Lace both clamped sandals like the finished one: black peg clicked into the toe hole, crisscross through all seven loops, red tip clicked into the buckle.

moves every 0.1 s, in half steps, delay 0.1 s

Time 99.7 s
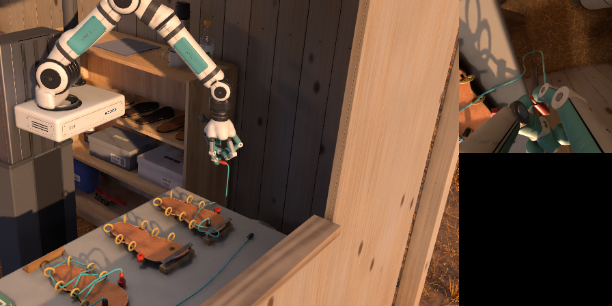C525 R508710673503600500598497480037t500526608i509497647m516522608r484521608l490496648e430579681

R470532465500452497500
R468530454502452496500
R466528448502450496500
R461526442500454497500
R461522437499460496500
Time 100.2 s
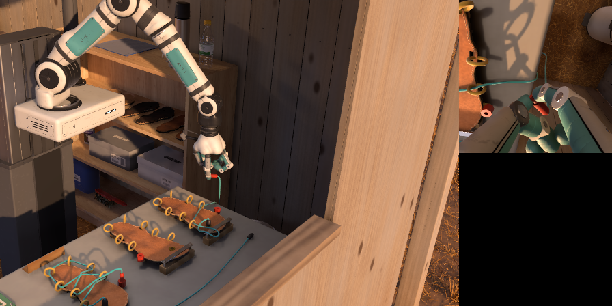C525 R500719663505600502597495525037t500526608i509497647m516522608r484521608l490496648e430580675

R459518438500470497500
R459514441500482497500
R458510447
R460506450498502501500
R463506455498506504500
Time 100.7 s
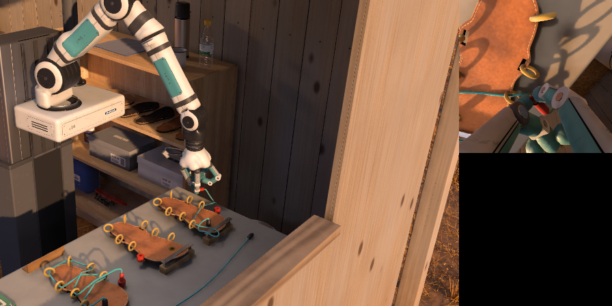C525 R489724646506600504588493546037t500526608i509497647m516522608r484521608l490496648e427580665

R466510458498510504500
R468514464497512507500
R470518472494514509500
R478520479492516513500
R482520485493514515500
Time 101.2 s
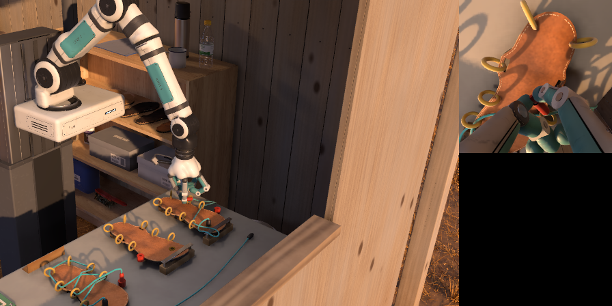C525 R481728637501600500593499537037t500526608i509497647m516522608r484521608l490496648e428583661

R491518491493508517500
R496516498491504519500
R500510500494502512500
hold
hold
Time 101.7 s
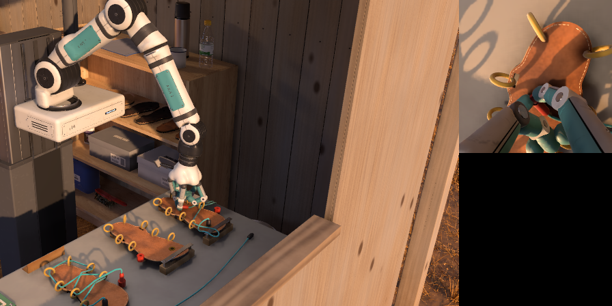C525 R480733635488599495594513531037t500526608i509497647m516522608r484521608l490496648e433587661

hold
Rt500499499i503499500l498499500
Rl497499500
Rt500499500i503499500l496499500
Rt500500501i504499500
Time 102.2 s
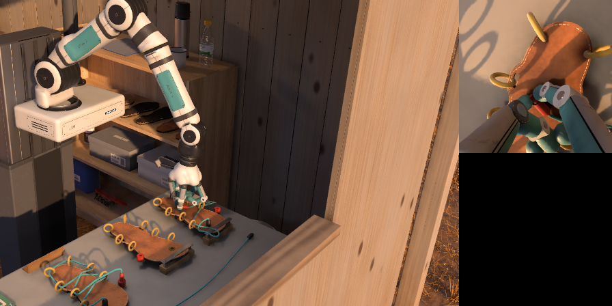C525 R479733635487599495594514531037t500525607i510496648m516522608r484521608l489496648e433587661

hold
Rt500500499i503499500l498500500
Rl498500500
Rt500500498l497499500
Rt500500499i501500499
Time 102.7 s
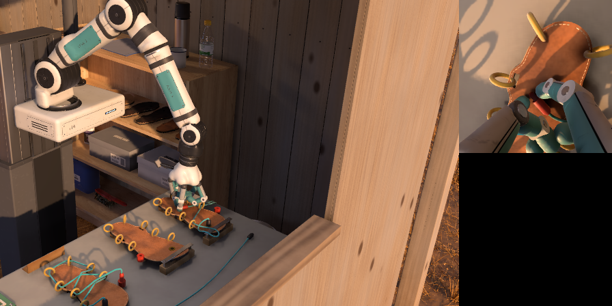C525 R479733635487599495594514531037t500525607i514495647m516522608r484521608l486495648e433587661

Rl499500499
Rt500500501
Rt500500502l501500499
Rt500500502
Rt500500502
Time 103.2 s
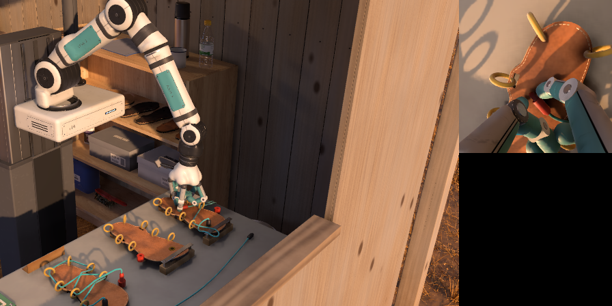C525 R479733635487599495594514531037t500525607i515495646m516522608r484521608l484495647e433587661

R498498501
Rt500500499
hold
hold
hold
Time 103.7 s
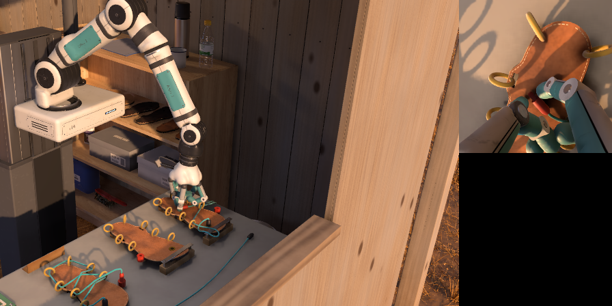C525 R480733635487599495594514531037t500525607i515495646m516522608r484522608l484495647e433587661

hold
Rt500500501
hold
Rt500500502
hold
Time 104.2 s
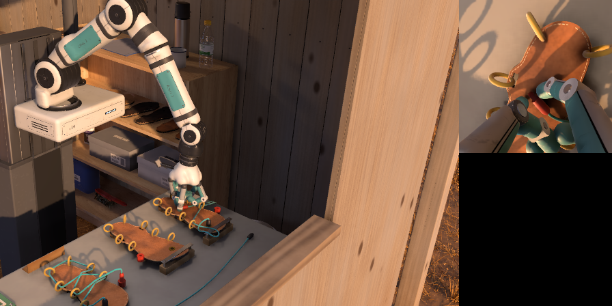C525 R480733635487599495594514531037t500525607i515495646m516522608r484521608l484495647e433587661

hold
Rt500499499
hold
hold
R508496504504496495500t500500499
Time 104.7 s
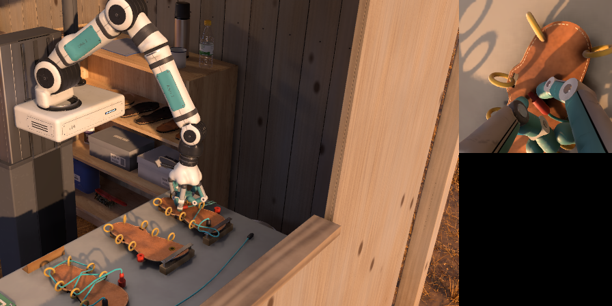C525 R480733635487599495594514531036t500525607i515495646m516522608r484521608l484495647e433587661

R519496506508494487500
R523494506509492481500t500500501
R521494505507494483500
R512500504505496489500t500500502
R504506502t500500502
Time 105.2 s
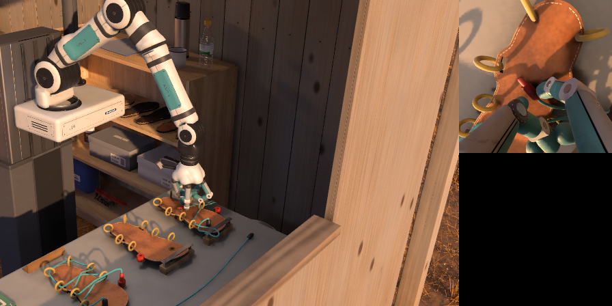C525 R485732637499600500593500537037t500525608i515495646m516522608r484522608l484495647e432586660

hold
Rt500500499
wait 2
Rt500500499i497501500l503501500
hold
Rt500500501i497501500l503501500
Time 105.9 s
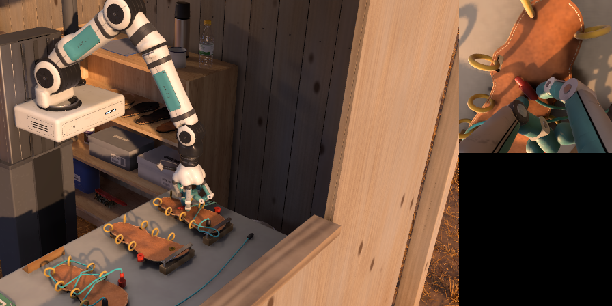C525 R485733637500600501593500537037t500525607i514495647m516522608r484522608l486495647e432587660

Ri497501500l503501500
Rt500500502i497501500l503501500
Rt500500502i497501500l503501500
Ri497502500l503502500
Rt500500499
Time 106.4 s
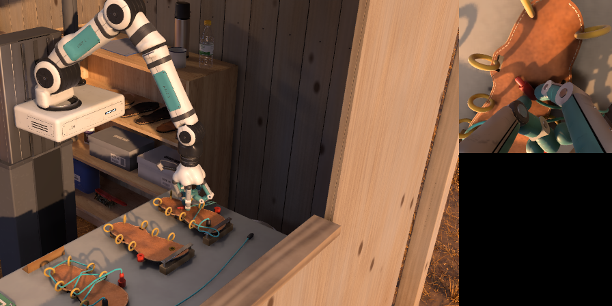C525 R485733637500600501593500537037t500525608i512496647m516522608r484522608l488496648e432586660

Rt500499499i497501500l504502499
Ri496500499l505502498
Rt500500499i495500499l507501497
Ri494499498l508501496
hold
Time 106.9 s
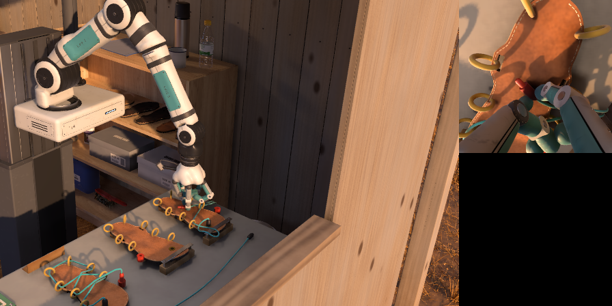C525 R485733637500600501593500537037t500525607i512497649m516522608r484522608l490497648e432586660

R497500500
R497498500
R497494500
R497490500
hold
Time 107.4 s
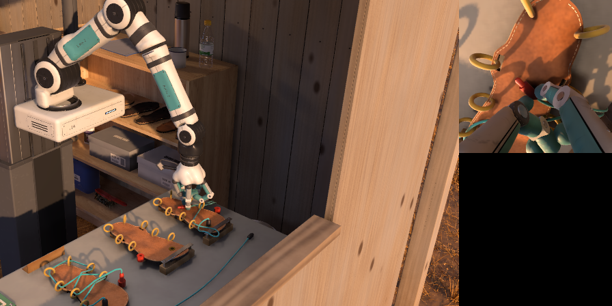C525 R485732637500600501593500537037t500525606i512496649m516522608r484522608l490497648e431586661

hold
R497498500
hold
R496498498502500499500
R489496484508500490500
R484494470512502482500
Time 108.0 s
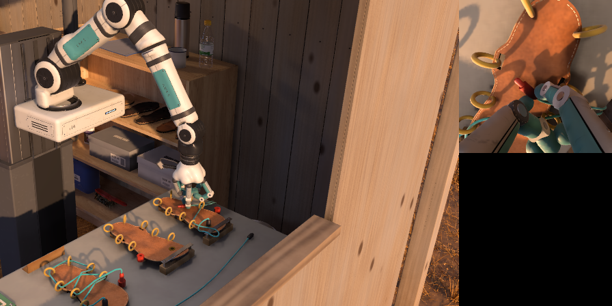C525 R485732637500600501593500537037t500525606i512496649m516522608r484521608l490497648e431586660

R483494465510518483500
R488494472506534488500
R489496481504542492500
R489496484503544493500
R486498483503544493500
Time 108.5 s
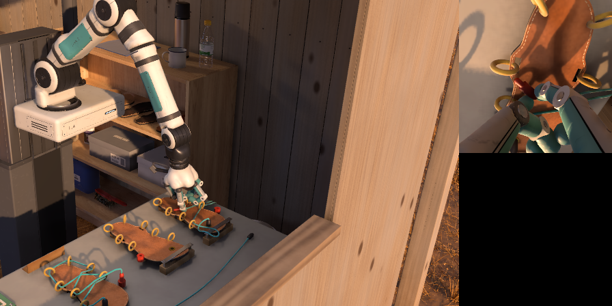C525 R482731630514599506598485513037t500525606i512496649m516522608r484522608l490497648e425583655

R487498485503542493500
R490498490501526494500
R495498496
hold
hold
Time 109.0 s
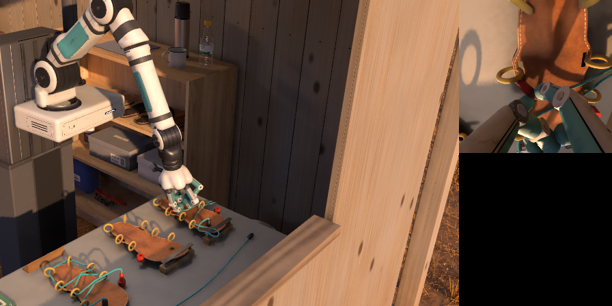C525 R481730627519598503598481489037t500525606i512496649m516522608r484522608l490497648e424582654

hold
R495500496510508508500
R491504491520516515500
R491506487525520519500
R489508488524522517500
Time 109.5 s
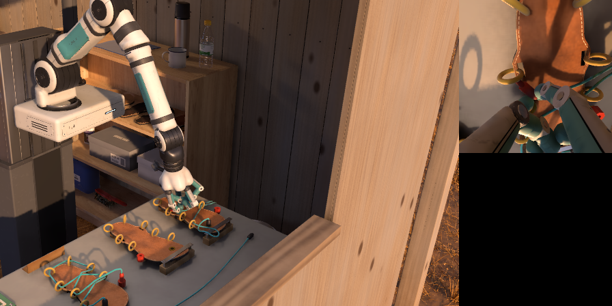C525 R480731626513599512597490480037t500525606i512496649m516522608r484522608l490497648e425585650

R489504491523522508500
R487502492520524501500
R487500492518526495500
R487500492517526493500
R485500493517524493500
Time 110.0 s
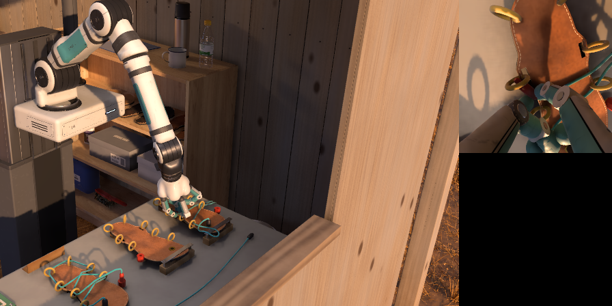C525 R477732624514595528591499458037t500525606i512496649m516522608r484522608l490497648e424589643

R485502493517524493500
R485502496517526493500
R481502501514528492500
R481502504511528492500
R481502501510526493500
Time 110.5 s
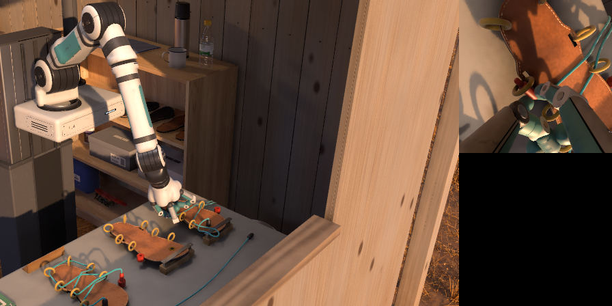C525 R474733624526590536580501440037t500525606i512496649m516522608r484522608l490497648e420590639

R488500501507516495500
hold
hold
R498500501500500500500
Rt500500502i504499500l496499500
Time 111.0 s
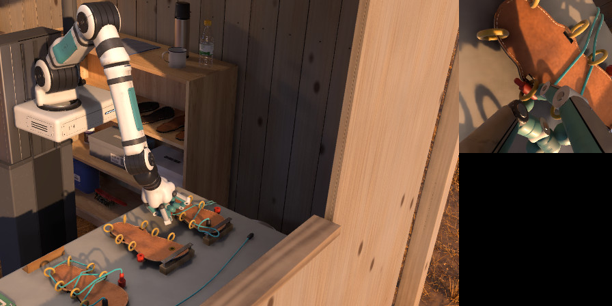C525 R472733624533587537572502430037t500525606i512496649m516522608r484522608l490497648e418589637

Rt500500503
hold
Rt500499499i504499500l496498501
Rt500499499l498499501
Ri503499500l499499500
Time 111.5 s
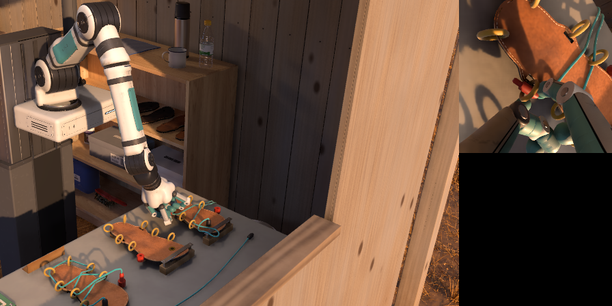C525 R472733624533587537572502430037t500525607i516495649m516522608r484521608l486496648e418589637

Rt500500499i501500499
Ri500500499l501500500
Rt500500501i499500499
Ri498501499
Rt500500502
Rt500500502
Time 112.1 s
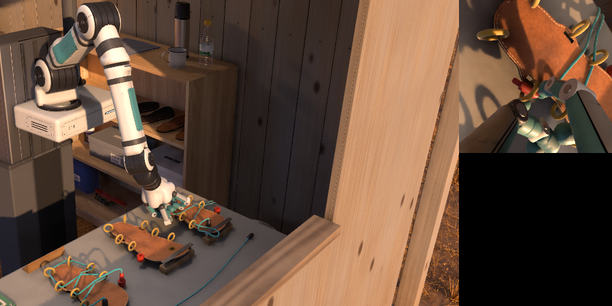C525 R472733624533587537572502430037t500525608i516495647m516522608r484521608l486496648e418589637

Ri499500499
R499496498500498500500t500500499
R497484495504486495500
R493474493505476489500
R480478499502482486500t500500499l499499499
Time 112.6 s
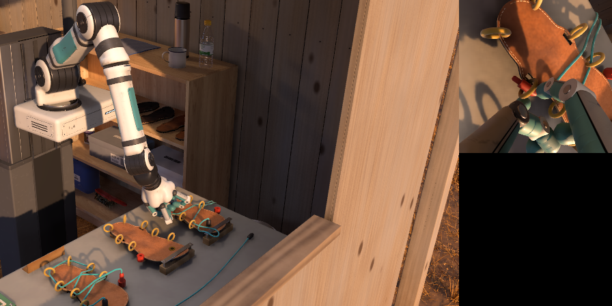C525 R472731623533585540576501435037t500525607i515495647m516522608r484522608l486496648e418589636

R470488509500492483500l497499500
R469500515500486483500t500500501l497498500
R473510514499478484500l499499499
R490518514499482491500t500500502
R503520515t500500502
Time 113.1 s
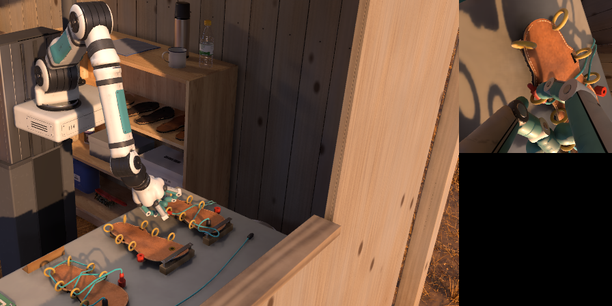C525 R466731626538580546585490448037t500526607i515495647m516522608r484521608l484495647e414589634

R506518513
R504512509t500499499
Rt500499499
hold
Rt500500499
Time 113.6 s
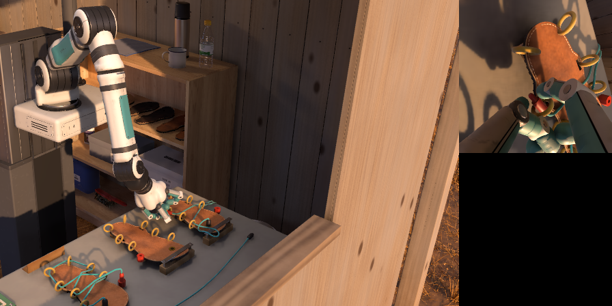C525 R467734628537581546586490449037t500525607i515495647m516522608r484521608l485495647e416592633

hold
Rt500501500i496501500l504501500
Rt500500501
Rt500500502
Rt500500502i497501500l503501500
Ri497501500l503501500
Rt500500499i497501500l503501500
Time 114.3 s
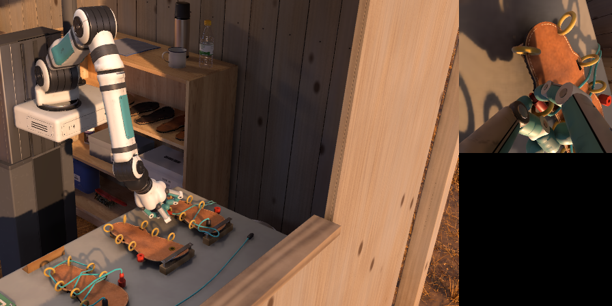C525 R467734628537581546586490449037t500526608i511496647m516522608r484522608l489496647e416592633

Rt500499499i497501500l503501500
Ri497501499l503501499
Rt500500499i497501499l504502499
Ri496502499l505502498
Rt500500501
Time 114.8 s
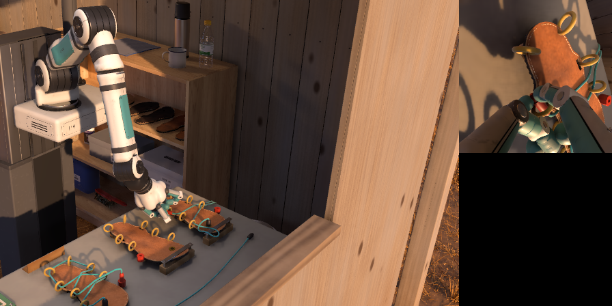C525 R467734628537581546586490449037t500525607i509497647m516522608r484521608l490497648e416592633

Ri495501498l507501496
Rt500500502i494501497l507501496
hold
hold
R498498504499508508500
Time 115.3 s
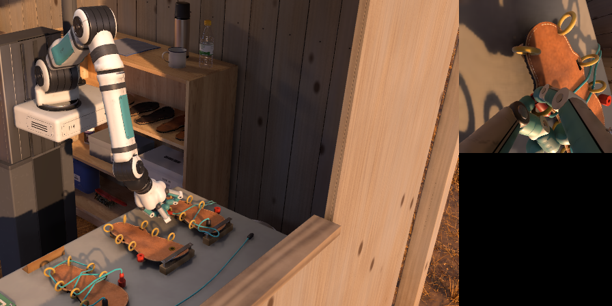C525 R467734628537581546586490449037t500526608i509498648m516522608r484522608l491498647e416592633

R499494506497516520500
R499492506497518524500
R497494507498516526500
R497494507498516526500
R499494506498516526500
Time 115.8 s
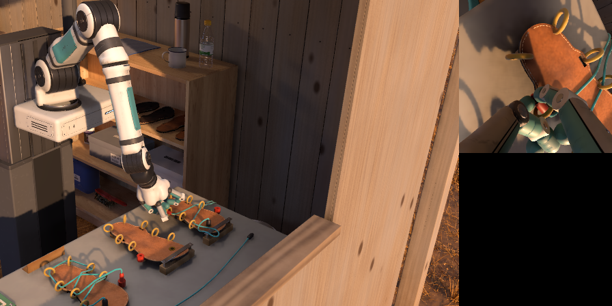C525 R467734629527587540579504438037t500526608i509498648m516522608r484521608l491498647e418588637

R497494507496518522500
R499494508495520521500
R498492511492520520500
R500492510492520520500
R500494510492522520500
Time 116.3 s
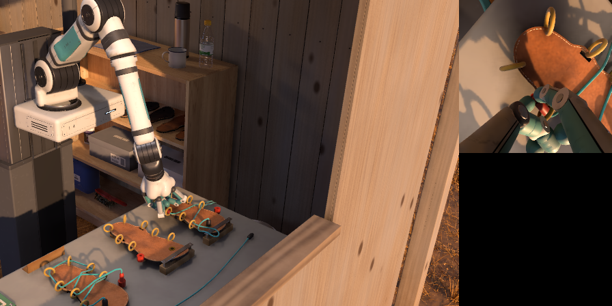C525 R467732631514594532563516424037t500526608i509498648m516522608r484521608l491498647e420585645

R501496509493522517500
R503496508493522517500
R503496508494522516500
R503496508494524516500
R504496509493526515500
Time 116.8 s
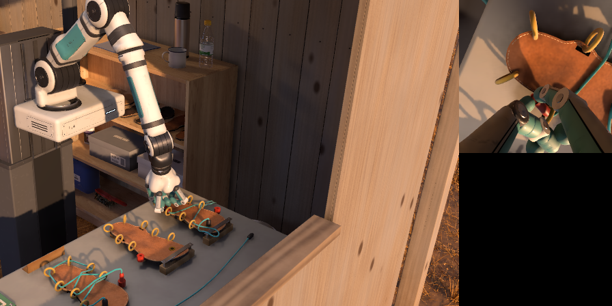C525 R468732633505597524543520412037t500526608i509498648m516522608r484521608l491498647e422583650

R505496511493526515500
R505496511495524513500
R501492516498520511500
R499486523499516508500
R497482527499514506500
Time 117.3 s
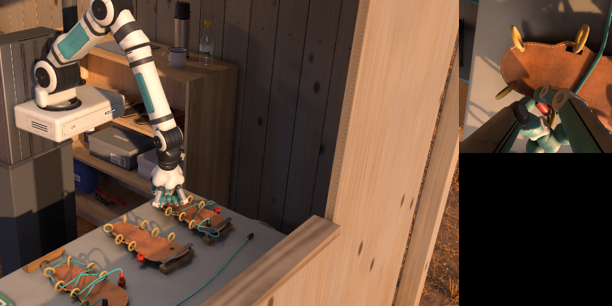C525 R469730637498598519522519404037t500526608i509498648m516522608r484521608l491498647e424582654

R495482528499512506500
R493484535501508504500
R491488543
R489490547
R489492544500502500500
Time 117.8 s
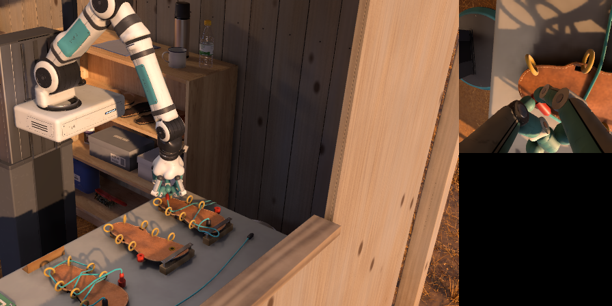C525 R468727646496598519515520403037t500526608i509498648m516522608r484521608l491498647e423579659

R500494524500512500500
R512500504502524499500
R520502491502530499500
R519502489500532500500
R518502490500532500500
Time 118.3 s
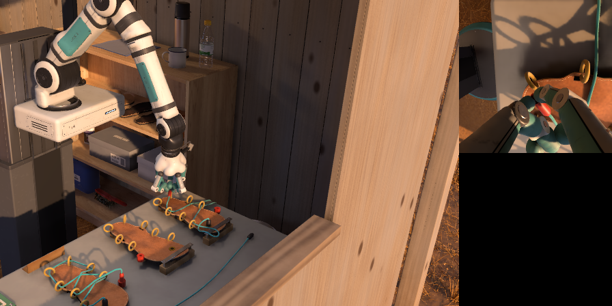C525 R471727649500598520495520402037t500526608i509498648m516522608r484521608l491498647e423578661

R518502490500530500500
R515508482497530500500
R508514477496528501500
R506516474494528502500
R504516475494526502500
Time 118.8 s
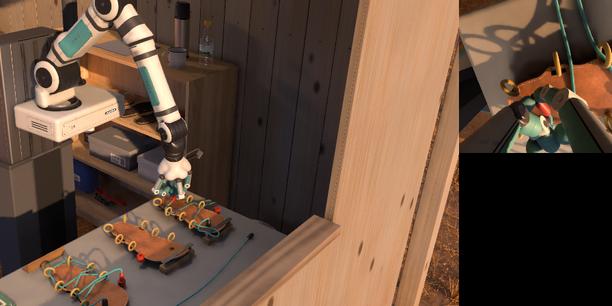C525 R474730645504598517471518406037t500526608i509498648m516522608r484521608l491498647e425580659

R502514482497516500500
R498512490499506498500
R497506495
hold
hold
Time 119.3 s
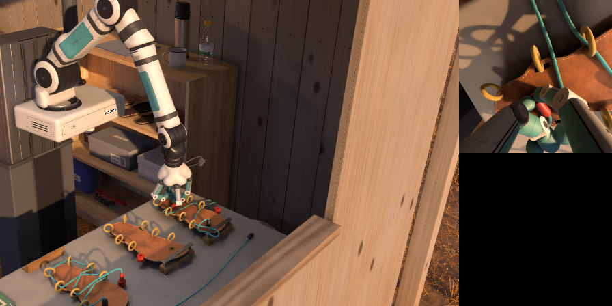C525 R475733642506599515462516409037t500526608i509498648m516522608r484521608l491498647e426583657

Ri503499501l496499500
hold
Ri504499501
Rt500499499i503499500l497499500
Ri503498500l497498500
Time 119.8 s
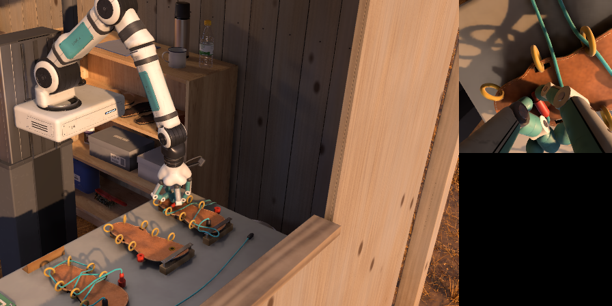C525 R475733642506599515462516409037t500525608i512497649m516522608r484521608l488497647e426583657

Rt500499499i503498500l497498500
Rt500500499i503498500
Ri503498500
Rt500501500i503499500
Rt500500501i501499499
Rt500500502i500500499
Rt500500502i499500499
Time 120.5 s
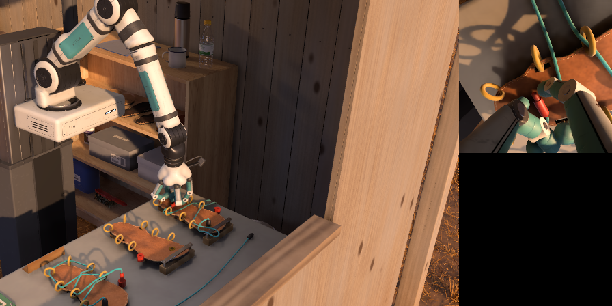C525 R475733642506599515462516409037t500525607i517495648m516522608r484521608l485495647e426583657

R496498498498502501500
R492496489492506503500t500500499
R486494480485510506500
R484494474481514508500
R486496476481514508500
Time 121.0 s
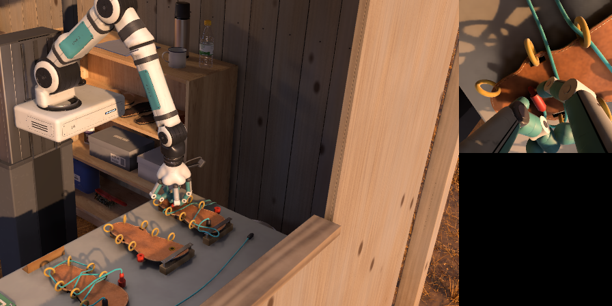C525 R473732639503600507456508410037t500525607i516495647m516522608r484522608l485495647e426581659

R491502484489508505500
R494506495
R496504498t500500501
Rt500500502
Rt500500502
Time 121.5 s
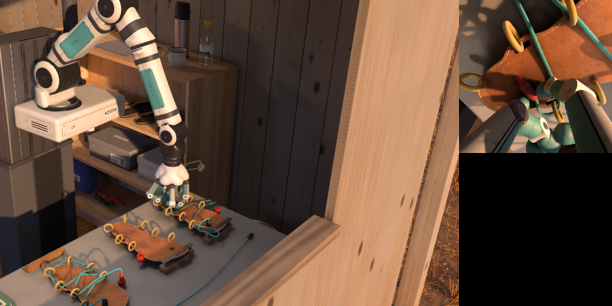C525 R472733636500600501452500412037t500525607i516495647m516522608r484521608l485495647e427582659

hold
Rt500499499i497501500l504501500
Rt500499499
Ri497501500
Rt500500499i497501500l504501500
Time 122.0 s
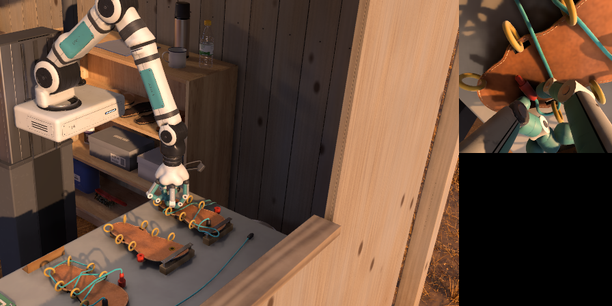C525 R472733636500600500452500412037t500525607i514495647m516522608r484521608l487496647e427582659

Ri497501500
Rt500500501i497501500l504501500
Ri497501500
Rt500500502i497501500l504501499
Rt500500502i496501499l507501497
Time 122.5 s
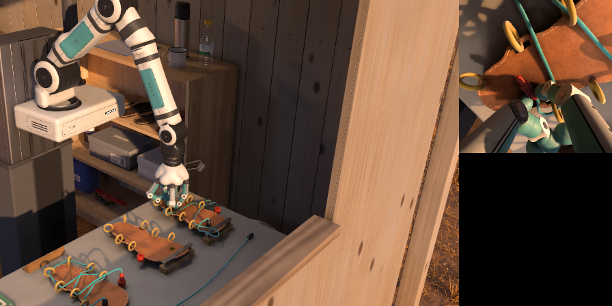C525 R472733636500600500452500412037t500525607i512496648m516522608r484521608l489497648e426582659

Ri495502498l508501496
Rt500500499i492502496
hold
hold
R497500500
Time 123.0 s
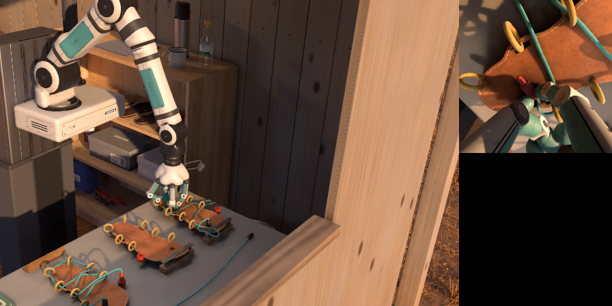C525 R472733636500600500452500412037t500525607i512497649m516522608r484522608l490497648e426582659

R497498500
R497492500
R497490500
R497492500
hold
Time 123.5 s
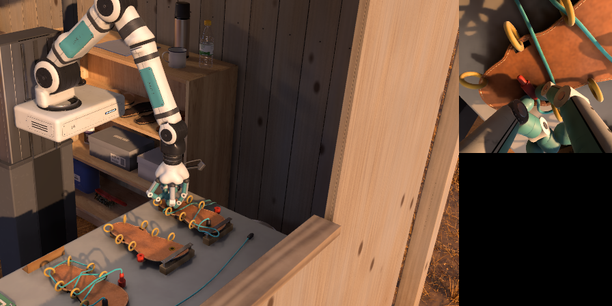C525 R472732636500600500452500412037t500525607i512497649m516522608r484522608l490497648e426581659

hold
R495496493499482498500
R494492487499464498500
R492490486499456498500
R492492486496454498500
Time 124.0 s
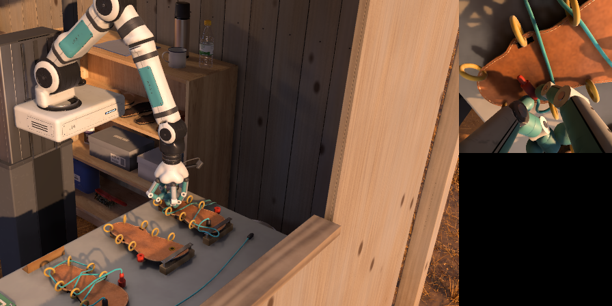C525 R472731635500600500463500407037t500525607i512497649m516522608r484522608l490497648e425581659

R494494487496454498500
R493494490499456498500
R494494492499456498500
R494496495498456497500
R493498497499454496500
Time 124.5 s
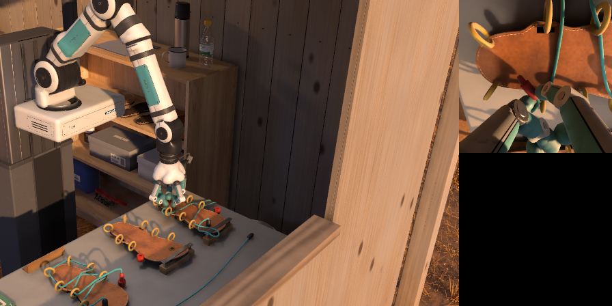C525 R471729632502600498504498400037t500525607i512497649m516522608r484521608l490497648e423579658

R492500499500454497500
R492502499500456497500
R491504501499456496500
R491506504499454496500
R492506506500454497500
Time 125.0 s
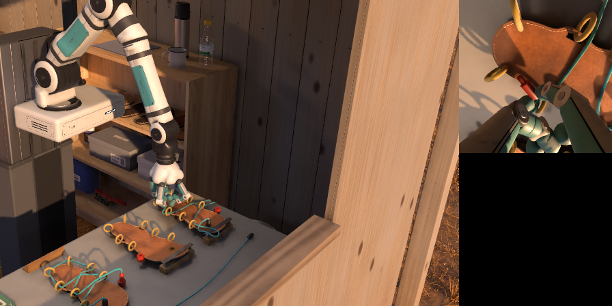C525 R469730632506600500548497412037t500525607i512497649m516522608r484522608l490497648e422579657

R492506506500456497500
R490504507500458497500
R492502506499474498500
R495500503500490500500
hold
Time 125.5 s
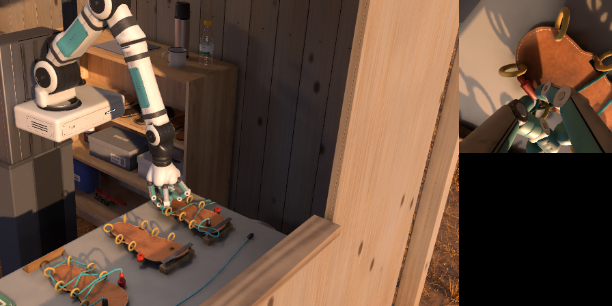C525 R468732633508600502574495433037t500525607i512497649m516522608r484522608l490497648e422579657

hold
R487500502507512495500
R477502506512522489500
R476500504514526488500
R482500503509526489500
